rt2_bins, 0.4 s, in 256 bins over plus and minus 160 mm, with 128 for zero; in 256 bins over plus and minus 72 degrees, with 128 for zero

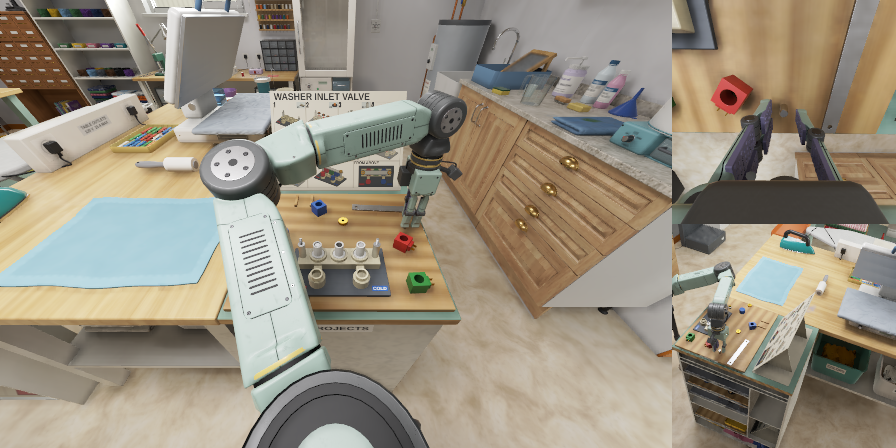R 676 -189 55, 0 0 -100, 100 0 0, 30. Base. Head 0 43. Camera 239 0 434, 73 0 -68, 0 -100 0

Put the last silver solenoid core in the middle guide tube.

0 129 128 123 128 128 128 190 128 128 128 128 128
